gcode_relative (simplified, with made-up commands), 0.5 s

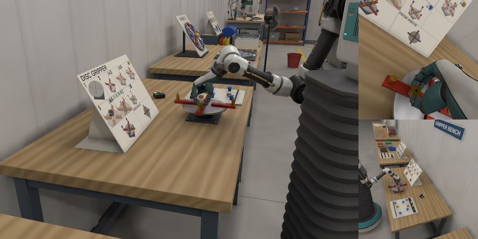R 470 -320 913, 0 1 -100, 91 -42 0, 18, tips 14 29 124, 25 62 126, 6 63 125, -10 41 57, -22 41 52. Base. Camera 679 933 1327, -8 -93 -36, -100 9 1

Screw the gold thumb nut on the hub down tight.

G91 G1 X0.0 Y0.8 Z-0.3 A-0.3 B-0.1 C-60.5 S3.0
M100 (ring) 0.4 1.7 -0.5
